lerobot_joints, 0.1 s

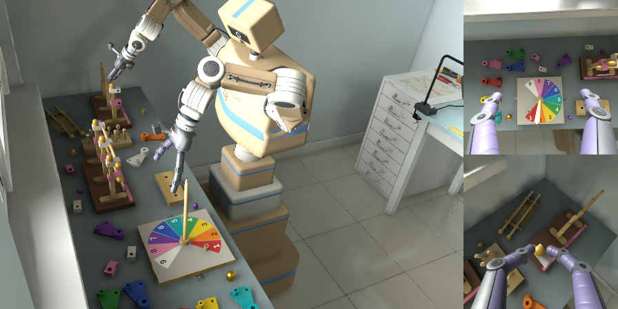R joints 143 27 -135 108 -75 4 -67, 477 -377 233, 39 -40 -83, -71 -70 1, 18, tips 0 -17 146, 0 17 147. L joints 151 37 -134 86 -71 29 -137, 498 378 313, 37 0 -93, 0 -100 0, 126, tips 0 75 146, 0 -74 147. Torso joints 378. Base. Camera 789 1264 1051, -40 -71 -58, -90 43 9
{"right_j1.pos": 143.1, "right_j2.pos": 26.9, "right_j3.pos": -134.8, "right_j4.pos": 108.3, "right_j5.pos": -75.4, "right_j6.pos": 4.4, "right_j7.pos": -66.5, "right_grip.pos": 14, "right_thumb_x.pos": 0.0, "right_thumb_y.pos": -17.1, "right_thumb_z.pos": 146.0, "right_index_x.pos": 0.0, "right_index_y.pos": 17.3, "right_index_z.pos": 146.7, "left_j1.pos": 150.9, "left_j2.pos": 37.1, "left_j3.pos": -133.7, "left_j4.pos": 86.0, "left_j5.pos": -71.3, "left_j6.pos": 28.7, "left_j7.pos": -137.1, "left_grip.pos": 100, "left_thumb_x.pos": 0.0, "left_thumb_y.pos": 74.6, "left_thumb_z.pos": 146.0, "left_index_x.pos": 0.0, "left_index_y.pos": -74.0, "left_index_z.pos": 146.6, "t1.pos": 377.9, "forward.pos": 0.0, "left.pos": 0.0, "turn_left.pos": 0.0}

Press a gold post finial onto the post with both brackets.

{"right_j1.pos": 143.0, "right_j2.pos": 26.9, "right_j3.pos": -134.8, "right_j4.pos": 108.4, "right_j5.pos": -75.4, "right_j6.pos": 4.2, "right_j7.pos": -66.4, "right_grip.pos": 7, "right_thumb_x.pos": 0.0, "right_thumb_y.pos": -12.1, "right_thumb_z.pos": 146.0, "right_index_x.pos": 0.0, "right_index_y.pos": 12.3, "right_index_z.pos": 146.7, "left_j1.pos": 150.9, "left_j2.pos": 37.1, "left_j3.pos": -133.7, "left_j4.pos": 86.0, "left_j5.pos": -71.3, "left_j6.pos": 28.6, "left_j7.pos": -137.0, "left_grip.pos": 100, "left_thumb_x.pos": 0.0, "left_thumb_y.pos": 74.6, "left_thumb_z.pos": 146.0, "left_index_x.pos": 0.0, "left_index_y.pos": -74.0, "left_index_z.pos": 146.6, "t1.pos": 377.9, "forward.pos": 0.0, "left.pos": -0.1, "turn_left.pos": 0.0}
